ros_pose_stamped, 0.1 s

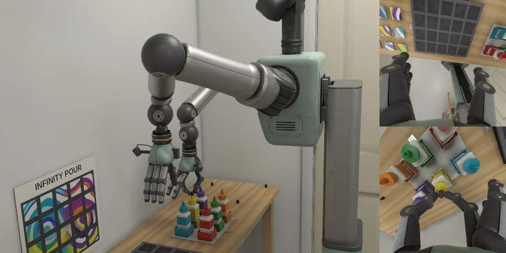R 465 -111 975, 0 1 -100, 60 80 1, 12, tips 0 -19 145, 23 91 138, 0 11 147, -23 90 138. L 392 275 1125, 0 0 -100, 0 -100 0, 126, tips 0 76 145, 23 -74 147, 0 -74 147, -23 -74 147. Base. Camera -159 1394 1575, 37 -91 -20, -93 -37 -4
right_pose: {position: {x: 0.4654, y: -0.1114, z: 0.9745}, orientation: {x: -0.316, y: -0.949, z: -0.003, w: 0.001}}
right_gripper: {position: 0.0118}
right_thumb: {thumb_x: 0.0000, thumb_y: -0.0188, thumb_z: 0.1453}
right_index: {index_x: 0.0230, index_y: 0.0909, index_z: 0.1383}
right_middle: {middle_x: 0.0000, middle_y: 0.0106, middle_z: 0.1471}
right_ring: {ring_x: -0.0230, ring_y: 0.0904, ring_z: 0.1377}
left_pose: {position: {x: 0.3921, y: 0.2750, z: 1.1250}, orientation: {x: -1.000, y: 0.000, z: 0.001, w: 0.000}}
left_gripper: {position: 0.1261}
left_thumb: {thumb_x: 0.0000, thumb_y: 0.0757, thumb_z: 0.1449}
left_index: {index_x: 0.0230, index_y: -0.0741, index_z: 0.1465}
left_middle: {middle_x: 0.0000, middle_y: -0.0741, middle_z: 0.1465}
left_ring: {ring_x: -0.0230, ring_y: -0.0741, ring_z: 0.1465}
base: {forward: 0.0000, left: 0.0000, turn_left: 0.000}

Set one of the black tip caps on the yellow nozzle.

right_pose: {position: {x: 0.4662, y: -0.1116, z: 0.9788}, orientation: {x: -0.316, y: -0.949, z: -0.003, w: 0.001}}
right_gripper: {position: 0.0190}
right_thumb: {thumb_x: 0.0000, thumb_y: -0.0238, thumb_z: 0.1453}
right_index: {index_x: 0.0230, index_y: 0.0910, index_z: 0.1377}
right_middle: {middle_x: 0.0000, middle_y: 0.0167, middle_z: 0.1471}
right_ring: {ring_x: -0.0230, ring_y: 0.0913, ring_z: 0.1376}
left_pose: {position: {x: 0.3922, y: 0.2750, z: 1.1250}, orientation: {x: -1.000, y: 0.000, z: 0.001, w: 0.000}}
base: {forward: 0.0002, left: 0.0001, turn_left: 0.000}
